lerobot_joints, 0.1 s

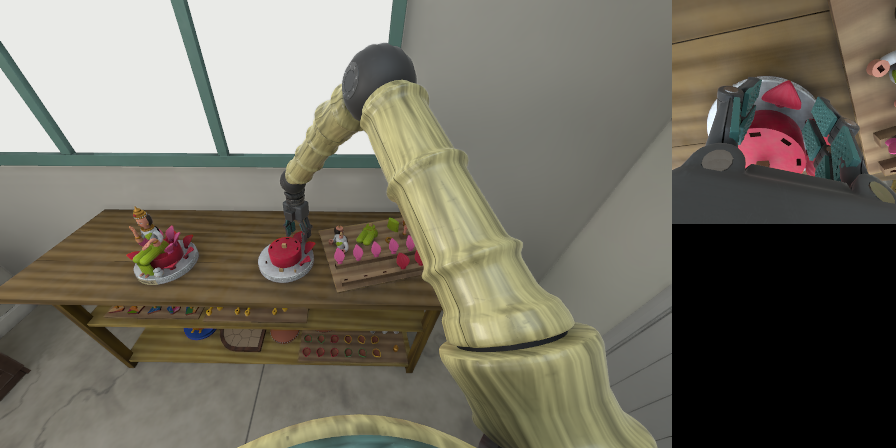R joints 122 2 14 80 -18 -43 65, 877 -126 84, 2 2 -100, -72 -69 -2, 62. Torso joints 640. Base. Head -19 38. Camera 133 -28 701, 75 -26 -61, -32 -95 0
{"j1.pos": 122.3, "j2.pos": 2.5, "j3.pos": 13.8, "j4.pos": 80.5, "j5.pos": -18.0, "j6.pos": -43.0, "j7.pos": 64.7, "grip.pos": 55, "t1.pos": 639.6, "forward.pos": 0.0, "left.pos": 0.0, "turn_left.pos": 0.0, "pan.pos": -18.8, "tilt.pos": 37.8}

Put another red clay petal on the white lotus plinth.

{"j1.pos": 125.9, "j2.pos": 5.5, "j3.pos": 13.6, "j4.pos": 84.8, "j5.pos": -19.3, "j6.pos": -43.4, "j7.pos": 60.4, "grip.pos": 55, "t1.pos": 639.5, "forward.pos": 0.0, "left.pos": 0.0, "turn_left.pos": 0.0, "pan.pos": -18.8, "tilt.pos": 37.8}
